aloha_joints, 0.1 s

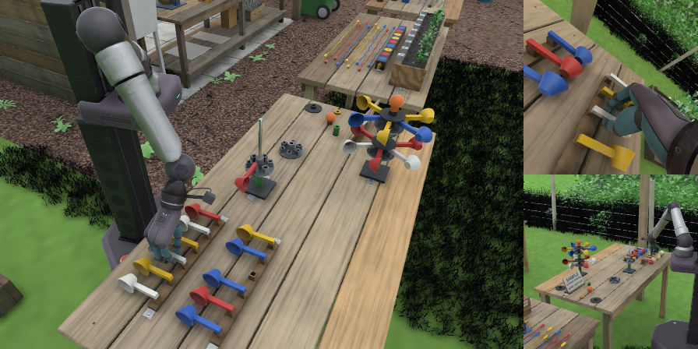R joints 66 55 22 98 84 -41 -47, 353 -460 46, 7 -2 -100, -25 -97 0, 10, tips 15 33 125, 24 58 126, 7 58 126, -10 40 66, -21 39 60. Torso joints 686. Base. Camera 689 -953 827, -15 73 -66, 97 22 2
[1.156, 0.955, 0.383, 1.716, 1.473, -0.720, -0.823, 0.10, 0.015, 0.033, 0.125, 0.024, 0.058, 0.126, 0.007, 0.058, 0.126, -0.010, 0.040, 0.066, -0.021, 0.039, 0.060, 0.686, 0.000, 0.000, 0.000]

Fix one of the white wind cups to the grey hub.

[1.157, 0.952, 0.385, 1.716, 1.477, -0.720, -0.827, 0.00, 0.016, 0.047, 0.120, 0.022, 0.051, 0.123, 0.006, 0.050, 0.122, -0.010, 0.040, 0.063, -0.021, 0.039, 0.057, 0.686, 0.000, 0.000, 0.000]
